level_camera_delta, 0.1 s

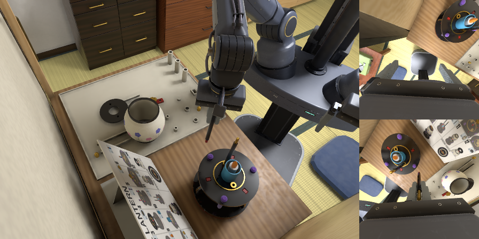R 127 554 403, 0 100 1, -99 0 13, 11. L 445 523 333, 0 100 0, -83 0 55, 110. Base. Camera 861, 5 81 58, 100 -7 0

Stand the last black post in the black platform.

R526475460500500500489 L500500500500500500500 B500500500
